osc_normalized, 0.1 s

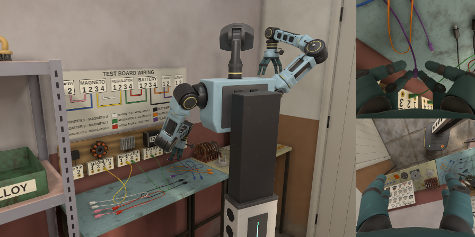R 266 -394 624, 0 0 -100, 0 100 0, 112, tips 19 -66 131, 19 66 131, -19 66 131, -19 -66 131. L 455 145 100, 12 33 -94, -94 33 -1, 29, tips 19 23 109, 19 -23 109, -19 -11 132, -19 11 132. Base. Camera -946 686 692, 90 -37 -22, -38 -93 -1

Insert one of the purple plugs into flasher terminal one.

[0.000, 0.000, 0.000, 0.000, 0.000, 0.000, -1.00, 0.000, 0.000, 0.000, 0.000, 0.000, 0.000, 0.000, 0.000, 0.000, 0.000, 0.000, 0.000, -0.010, -0.013, 0.059, 0.007, 0.000, -0.181, 0.46, 0.000, 0.000, 0.000, 0.000, 0.000, 0.000, 0.000, 0.000, 0.000, 0.000, 0.000, 0.000, 0.000, 0.000, 0.000]
